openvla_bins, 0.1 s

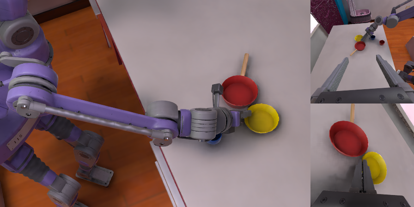R 267 29 1171, 63 -9 77, 78 3 -63, 2. L 70 -397 1095, 41 90 16, -90 43 -12, 80. Camera 1062, -10 -52 -85

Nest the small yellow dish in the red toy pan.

126 121 121 128 128 128 5 128 128 128 128 128 128 255
